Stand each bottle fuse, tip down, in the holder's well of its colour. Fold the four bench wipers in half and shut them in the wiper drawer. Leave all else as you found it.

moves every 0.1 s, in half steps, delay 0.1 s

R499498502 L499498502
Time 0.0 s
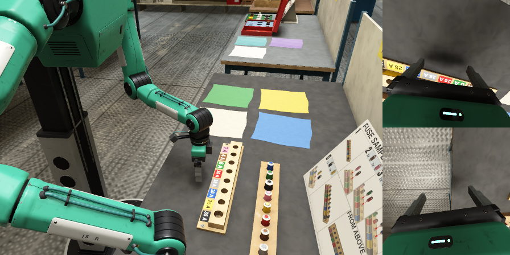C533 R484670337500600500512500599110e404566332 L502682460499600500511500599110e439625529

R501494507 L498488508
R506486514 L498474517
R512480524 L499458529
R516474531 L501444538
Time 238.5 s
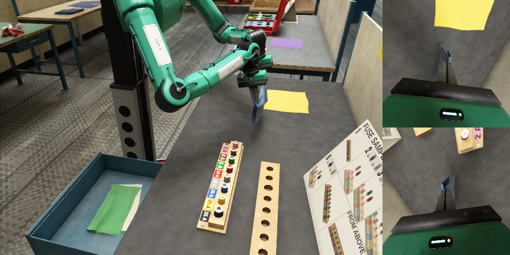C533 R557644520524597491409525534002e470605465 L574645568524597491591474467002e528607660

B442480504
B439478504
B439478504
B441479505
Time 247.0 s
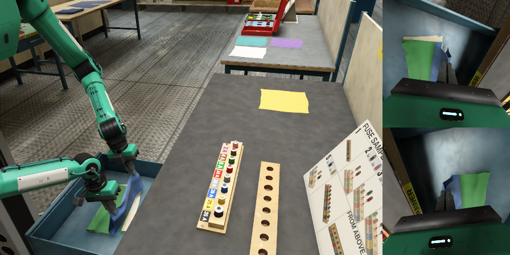C533 R426700424525597495405526517002e344616372 L435699473525597496595474483002e379618554

R492514503 L492520503
R487514503 L485518503
R482514504 L482514504
R480514508 L479514505
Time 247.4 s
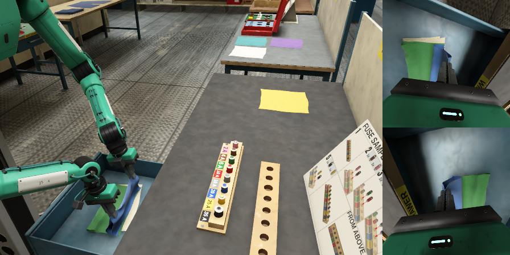C533 R424704424525597495405526517002e342617373 L433703474525597496595474483002e377619553

R480512508 L481514506
R479514505 L479514505
R479514505 L479514505
R479514505 L479514505
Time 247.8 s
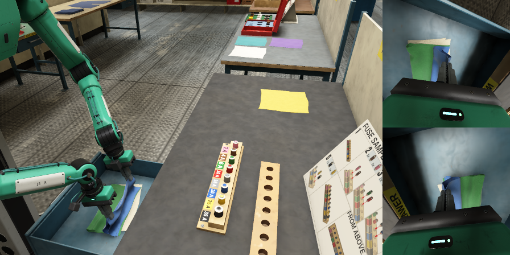C533 R420707425525597495405526517002e340618373 L429707475525597496595474483002e375619554

R481514506 L481514506
R479514505 L481516506
R478514507 L480516508
R479514505 L479516505
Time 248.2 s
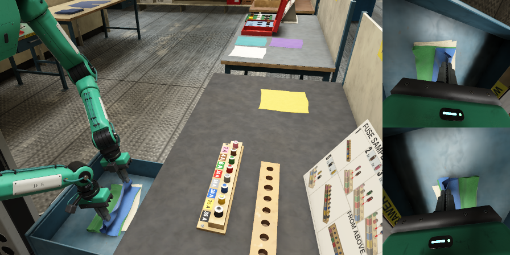C533 R416711426525597495405526517002e337619374 L425710476525597496595474483002e372620554

R481514506 L479516505
R481514506 L481514506
R479514505 L481514506
R478512507 L479512505
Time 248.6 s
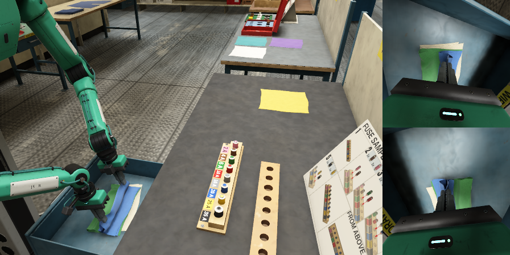C533 R412714428525597495405526517002e335620375 L421714477526597496595474483002e370621555

R478510507 L479510505
R481508506500502500500 L481508506
R485506503 L486508506500502500500
R487504503 L489506503
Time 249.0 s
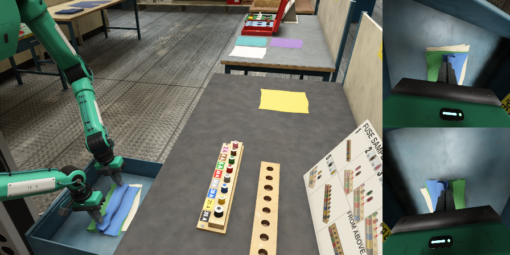C533 R408716429525597495405526518002e333621376 L417716478526597495595474482002e367621556

R490502502 L490504502
hold
R497500501
hold
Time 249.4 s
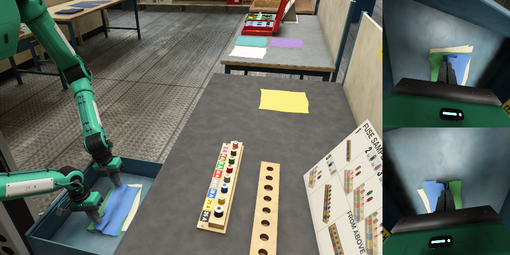C533 R407717429525597495405525518002e332621376 L416717478525597495595474482002e367621556

hold
hold
R496498500 L495498502
R493496501 L492498503499500502500
R487496503501500503500 L489498503500500504500
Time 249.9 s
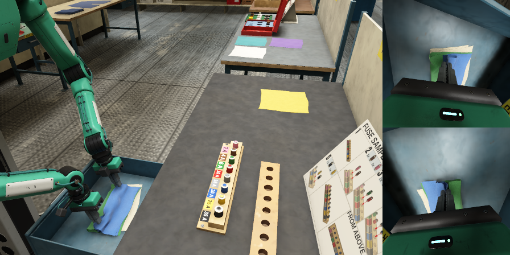C533 R406717429525597495405525518002e331621376 L415717479525597495595474482002e367621556

R487496504502500505500 L489496503502500505500
R487498504502500505500 L487496504502500505500
R485500503502500505500 L485498503500500504500
R485500503500500504500 L484502505500500504500
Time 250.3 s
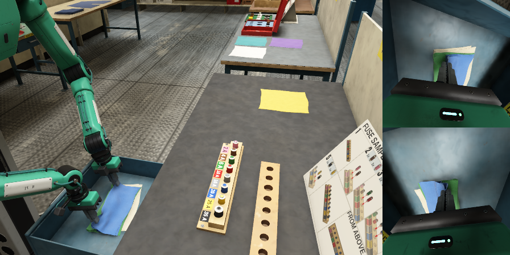C533 R404717430522598496404522518002e331621376 L413717479521598496596478482002e366621557

R485502503500500504500 L486502506500500504500
R486502506 L488502505500500504500
R487502504501500503500 L489502503501500503500
R489502503501500503500 L492502503501498503500
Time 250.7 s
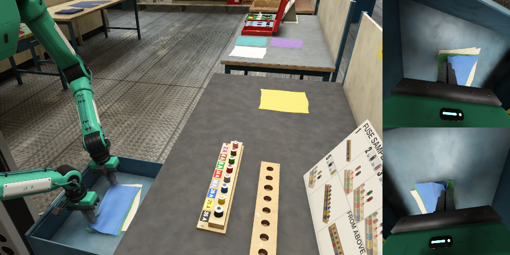C533 R401717431519598496404519518002e330621376 L410717480518598496596481481002e366621558

R493502501501500503500 L492502503
L496500503502500501500
hold
hold
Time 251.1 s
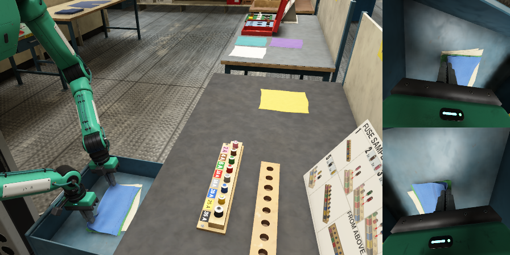C533 R400718431517598497403518519002e330621376 L409718481517598497597482482002e366621557

hold
R497498501500500500510 L498498499500500500510
hold
hold
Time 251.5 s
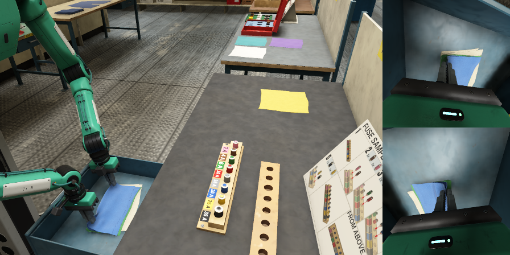C533 R400718431517598497403518519012e330621376 L409718480517598497597483482012e366621557

hold
R500498500500500500512 L497500501498500499512
hold
L499498502500500500500
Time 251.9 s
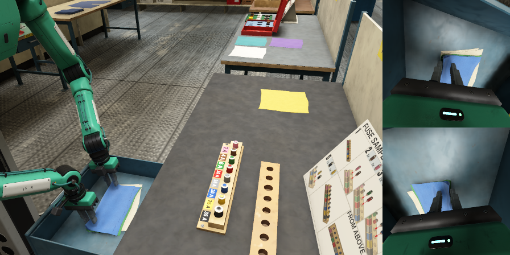C533 R400718431517598497403518519024e330621376 L409718480517598496597482482024e366621558

hold
R497500501500500500508 L500498500500500500508
hold
hold
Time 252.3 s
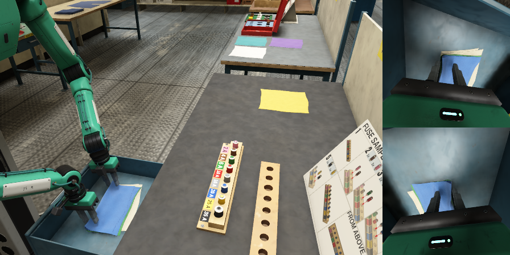C533 R400718431517598497403517519032e330621376 L409718480517598496597482482032e366621558

hold
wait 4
R498492499 L497492501
R497482501 L496482500
R496470500 L495470502
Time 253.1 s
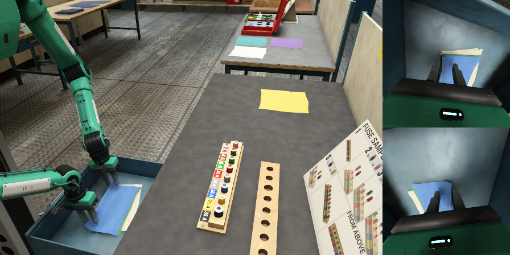C533 R400716431517598497403518519032e330621375 L409716480517598496597482482032e366621558

R496460500 L496460503
R498454499499500502503 L499454502502500501503
R504452500500502504500 L504452497503502504500
R510450498502502505508 L511450497501504507505
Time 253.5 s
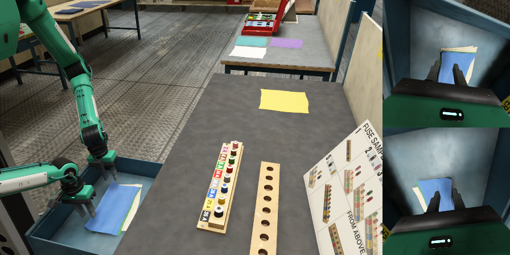C533 R400707431516599497403516519035e329619372 L409707481516599497597484481035e367620562

R513450496502502505500 L515450497501504507500
R516452495501504507504 L518450496501504507504
R519452494501504507500 L517452493503504508500
R522454493501504507500 L522454493
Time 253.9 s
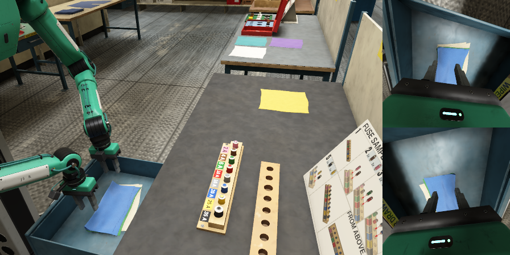C533 R403697430511599497403511522044e332618369 L413697480510599497597489478044e372618563

R523456494502502505500 L524456492502502505500
R526458493503502504500 L529458492
R530460490501502503500 L531460491501502503500
R532460490501502503500 L534462490501502503500
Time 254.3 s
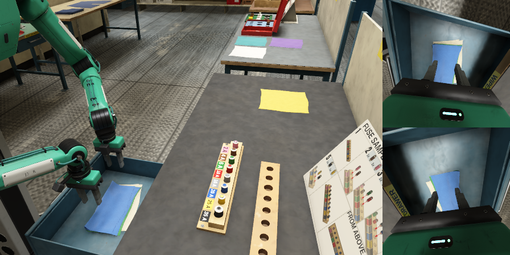C533 R409688428508600498403508524044e337616368 L419688478507600498597492477044e377616562

R531460491501500503500 L534462490501502503500
R532462490501500503500 L534462490501500503500
R534462490501502503500 L534462490501500503500
R534462490501502503500 L537462490501502503500
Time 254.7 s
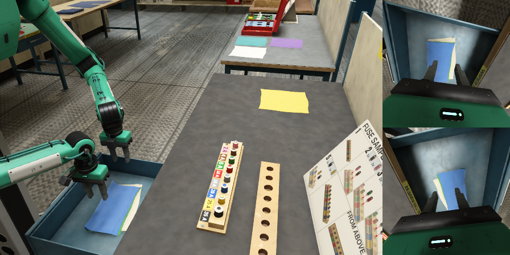C533 R417680426505600499403505524044e343614367 L427680476505600499597495476044e383614559

R532462490500502504500 L535462489501502503500
R533462488 L535462489501502503500
R533462488501502503500 L535462489501502503500
R532462490 L534462490
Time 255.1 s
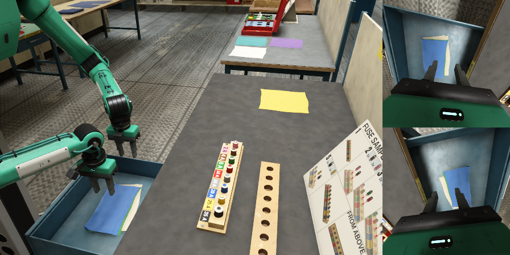C533 R424672423503600500403503526044e349611367 L435672473503600499597497474044e390612556

R532462490501502503500 L534462490501500503500
R531464491 L531464491501502503500
R529468492501500503500 L530468490501502503500
R522472493 L523474494
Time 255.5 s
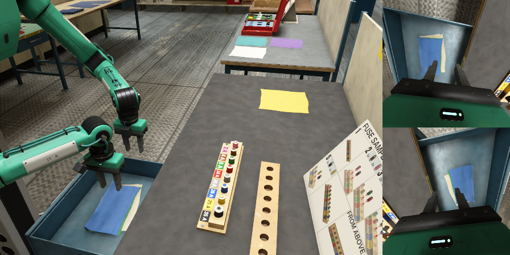C533 R431665422501600500404501526044e355609367 L442665471501600500596499473044e396609552

R516478495 L518480496
R510486498 L511486497500500500500
R503492499 L503492499
hold
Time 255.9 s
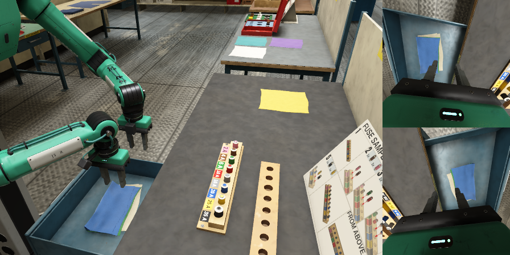C533 R434662421501600500404500526044e357608367 L445662470500600500596500473044e398608551

hold
hold
B501502500
B503507500
R497500501499502502500 B506515500
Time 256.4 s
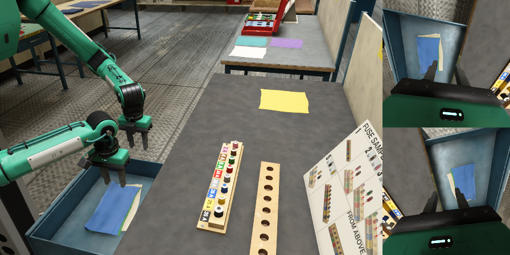C533 R435662421501600500404501526044e358608368 L446662471500600500596500473044e399608552

R500500504 B510524499
B513532499
B516538499
B519545499
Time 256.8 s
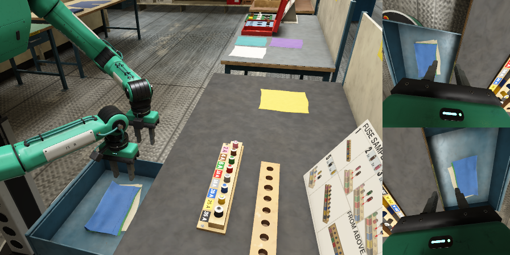C533 R442662433500600500404500528044e366608380 L454662482500600500596500473044e407608563

B522551499
B523555499
B525559499
B526562499
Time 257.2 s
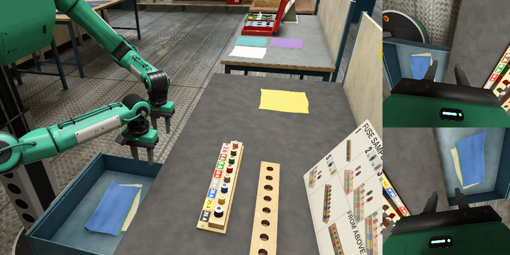C533 R457662453500600500404500528044e380608400 L469662502500600500596500473044e422608583

B527565499
B527565499
B528566498
B527564498
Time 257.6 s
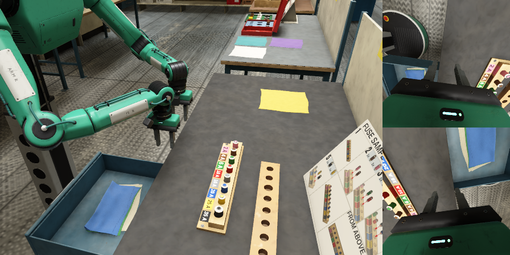C533 R474662477500600500404500528044e397608425 L486662527500600500596500472044e440608607

B526562499
B525559499
B524555499
B521550499
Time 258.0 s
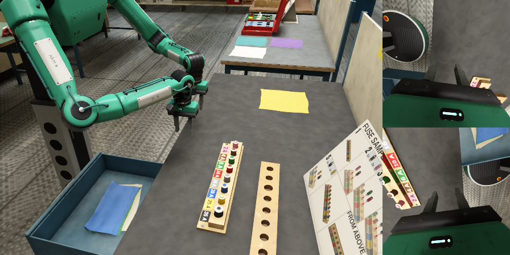C533 R491662499500600500404500529044e413608447 L503662549500600500596500472044e456608630

B518544499
B516538499
B513531500
B510523500
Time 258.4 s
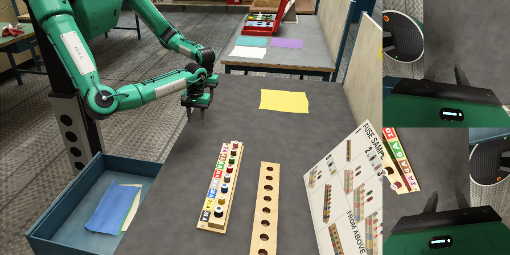C533 R501662514500600500404500529044e424608461 L513662564500600500596500472044e467608644

B506515500
B503507500
B503505500
B507509500
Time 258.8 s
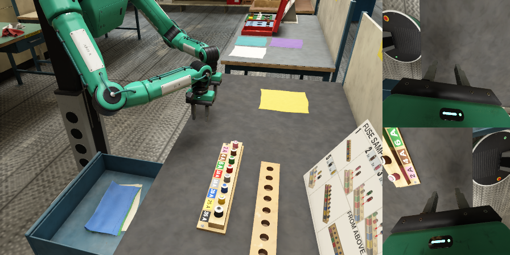C533 R504662518500600500404500529044e427608465 L516662567500600500596500472044e470608648

B513516500
B519524500
B525531501
B530538501
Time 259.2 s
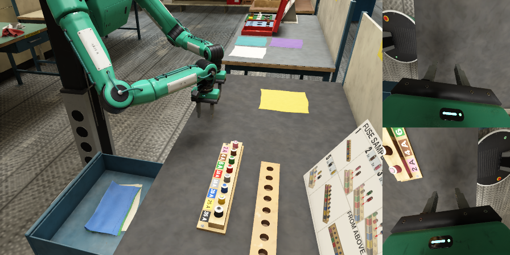C533 R514662525500600500404500529044e437608473 L526662574500600500596500472044e480608656

B534543501
B537547501
B540550501
B542552501
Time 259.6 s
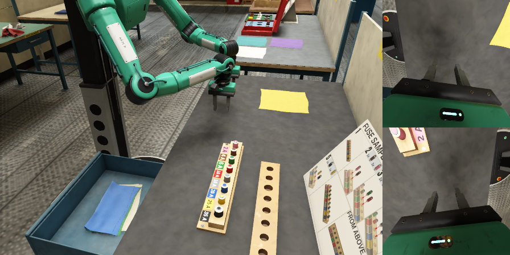C533 R534662541500600500404500528044e457608489 L546662591500600500596500472044e499608672

B543554501
B543555502
B543555502
B541552501
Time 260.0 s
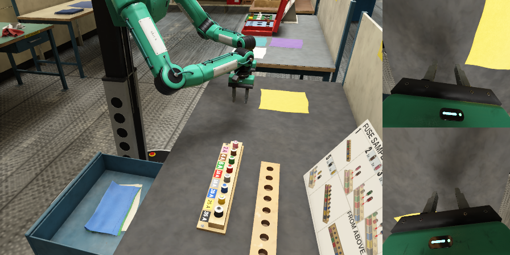C533 R557662561500600500404500528044e480608508 L569662610500600500596500473044e522608691

B539549501
B536545501
B532540501
B527534501
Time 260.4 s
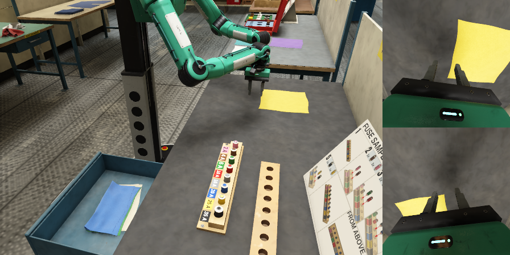C533 R577662577500600500404500528044e500608523 L589662626500600500596500473044e541608707

B522528501
B517521500
B511513500
hold
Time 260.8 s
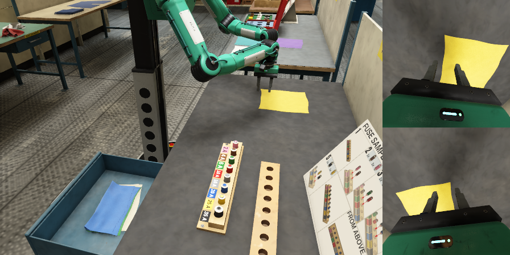C533 R587662585500600500404500528044e510608531 L598662634500600499596500473044e551608714

hold
hold
hold
hold
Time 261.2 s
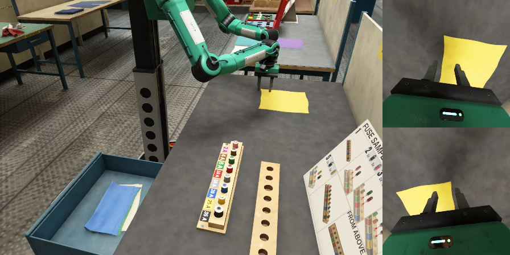C533 R586662584500600500404500528044e510608531 L598662634500600500596500473044e551608714

hold
hold
hold
hold
